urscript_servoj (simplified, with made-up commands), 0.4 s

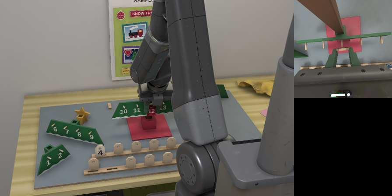R joints -14 33 112 -11 15 25, 505 37 122, 33 3 -94, 0 -100 -4, 30. Torso joints 504. Base. Camera -545 274 838, 83 -17 -53, -19 -98 1
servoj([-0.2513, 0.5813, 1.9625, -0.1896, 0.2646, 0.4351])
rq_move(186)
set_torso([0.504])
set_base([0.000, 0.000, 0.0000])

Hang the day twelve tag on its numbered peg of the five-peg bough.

servoj([-0.2223, 0.6102, 1.8931, -0.0109, 0.2752, 0.2482])
rq_move(255)
